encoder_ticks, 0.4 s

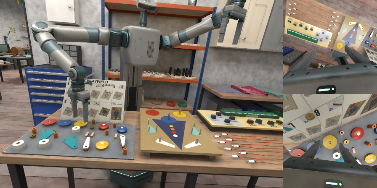R joints 66 91 -105 122 -113 57 -83, 329 -525 51, -1 0 -100, 87 50 0, 82. L joints 120 35 -98 83 -66 103 -131, 633 227 532, 0 0 -100, 0 -100 0, 128. Torso joints 833. Base. Camera 1130 -598 452, -82 48 -30, 48 87 7
2802,3082,848,3431,768,2699,1107,82,3416,2441,937,2989,1291,3216,559,128,833,0,0,2048

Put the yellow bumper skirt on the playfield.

2799,3080,847,3429,763,2695,1111,82,3417,2442,937,2990,1292,3217,559,128,833,0,0,2048
